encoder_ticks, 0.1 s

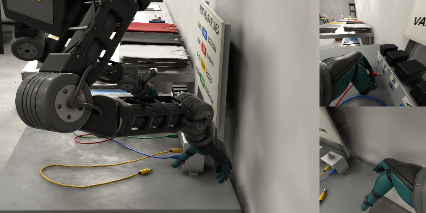R joints -52 14 3 132 22 -47 37, 241 -211 102, -3 53 -85, 90 -36 -26, 96, tips 15 -12 123, 21 106 124, 4 106 125, -13 107 122. L joints 4 34 -28 80 -14 -37 116, 558 357 29, 48 -32 -82, -56 -83 0, 1, tips 16 -34 106, 19 -57 108, 7 -45 63, -10 -43 56. Torso joints 586. Base. Camera -558 -1109 666, 57 76 -32, 80 -60 2
1451,2206,2077,3549,2293,1516,2474,96,15,-12,123,21,106,124,4,106,125,-13,107,122,2090,2438,1732,2958,1890,1631,3372,1,16,-34,106,19,-57,108,7,-45,63,-10,-43,56,586,0,0,2048

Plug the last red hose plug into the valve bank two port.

1452,2206,2077,3549,2294,1516,2474,96,15,-12,123,21,106,124,4,106,125,-13,107,122,2113,2427,1722,2957,1910,1571,3347,0,17,-40,103,21,-49,103,7,-45,62,-10,-44,56,586,0,0,2048
